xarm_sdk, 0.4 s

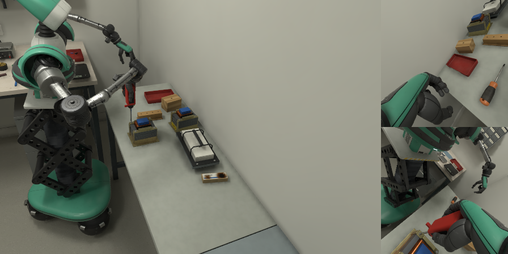R 378 -201 247, 8 2 -100, -37 93 -1, 34, tips 23 21 124, 18 72 125, 3 70 125, -13 66 120, -27 68 109. L 411 319 192, 0 0 -100, -96 30 0, 30, tips 15 -24 124, 24 -69 125, 6 -69 125, -10 -41 66, -21 -39 60. Base. Camera 282 -1470 1005, 26 76 -59, 96 -26 8
right.set_servo_cartesian([377.8, -200.7, 247.2, -179.2, 4.3, -158.3])
right.set_gripper_position(305)
right.move_thumb(23.4, 21.5, 124.5)
right.move_index(18.5, 72.0, 125.4)
right.move_middle(3.2, 69.8, 124.8)
right.move_ring(-12.8, 66.5, 120.2)
right.move_little(-27.1, 68.2, 109.1)
left.set_servo_cartesian([411.0, 318.9, 192.2, 180.0, 0.2, -107.2])
left.set_gripper_position(263)
left.move_thumb(14.9, -24.4, 124.2)
left.move_index(23.7, -69.4, 125.3)
left.move_middle(5.9, -68.8, 125.0)
left.move_ring(-10.1, -40.6, 65.6)
left.move_little(-21.0, -38.7, 59.8)
base.move(0.0, 0.0, 0.0)

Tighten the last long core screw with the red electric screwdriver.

right.set_servo_cartesian([381.4, -199.8, 267.2, -179.2, 4.3, -159.1])
right.set_gripper_position(178)
right.move_thumb(15.4, 56.9, 111.5)
right.move_index(19.6, 50.3, 119.3)
right.move_middle(4.0, 60.4, 121.4)
right.move_ring(-11.9, 61.4, 118.8)
right.move_little(-27.0, 68.2, 109.2)
left.set_servo_cartesian([410.9, 319.0, 192.3, 180.0, 0.2, -107.2])
left.set_gripper_position(262)
left.move_thumb(15.0, -24.8, 124.2)
left.move_index(23.7, -68.8, 125.3)
left.move_middle(5.9, -68.9, 124.9)
left.move_ring(-10.1, -40.7, 65.5)
left.move_little(-20.6, -38.6, 59.9)
base.move(0.1, 0.2, 0.0)
